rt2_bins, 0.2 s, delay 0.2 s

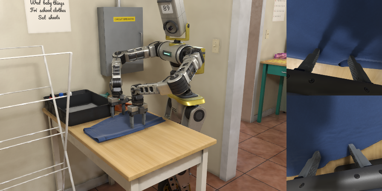R 430 -56 27, 0 0 -100, 97 26 0, 70. L 375 155 28, 0 0 -100, -97 -26 0, 70. Base. Camera 901 1529 631, -36 -89 -28, -92 38 -1

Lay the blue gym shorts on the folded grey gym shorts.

0 128 128 126 128 128 128 93 128 128 127 128 128 128 92 128 128 128
